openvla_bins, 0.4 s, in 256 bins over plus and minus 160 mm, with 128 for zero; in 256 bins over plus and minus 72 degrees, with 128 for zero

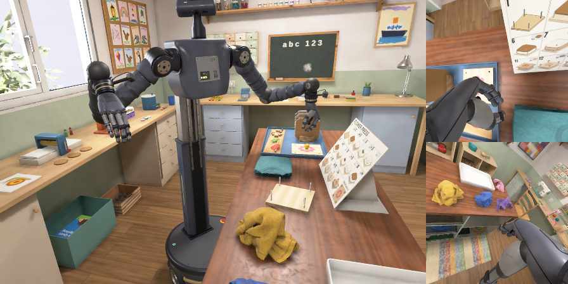R -302 -27 883, 5 94 34, 56 25 -79, 96, tips 15 -12 123, 21 106 124, 4 106 125, -13 107 122, -28 104 102. L 491 -75 1413, -52 85 10, -79 -42 -45, 14, tips 15 -33 124, 24 -61 125, 6 -62 126, -10 -41 66, -21 -39 60. Base. Camera 629, -5 -94 -34

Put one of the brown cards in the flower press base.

128 128 128 128 128 128 255 128 128 128 128 128 128 128 128 128 128 128 128 128 128 128 166 89 223 144 100 109 36 128 128 128 128 128 128 128 128 128 128 128 128 128 128 128 128 128 128
